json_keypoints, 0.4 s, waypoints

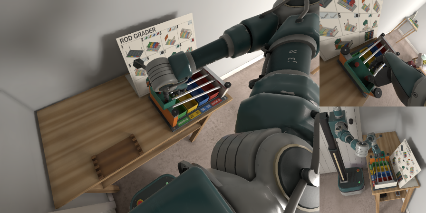R 380 -256 150, -1 9 -100, 36 -93 -9, 16, tips 14 32 124, 24 63 125, 6 63 125, -10 41 66, -22 40 59. Base. Head -32 59. Camera 104 -37 630, 44 -28 -85, -53 -85 0
{"arm": {"points": [380.4, -267.5, 269.3, 373.3, -239.7, 151.4, 386.0, -272.8, 148.2], "thumb": [14.1, 32.3, 124.3], "index": [24.1, 62.9, 125.3], "middle": [6.2, 62.7, 125.3], "ring": [-10.3, 40.7, 65.6], "little": [-21.9, 39.6, 58.9]}, "base": [0.0, 0.0, 0.000], "head": [-0.559, 1.022]}

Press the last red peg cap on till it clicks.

{"arm": {"points": [379.0, -265.9, 255.5, 369.0, -237.6, 137.3, 384.2, -277.9, 134.3], "thumb": [18.1, 25.3, 126.3], "index": [24.0, 62.2, 125.3], "middle": [6.1, 62.4, 125.3], "ring": [-10.4, 40.7, 64.9], "little": [-21.6, 39.6, 59.1]}, "base": [0.1, 0.1, 0.000]}
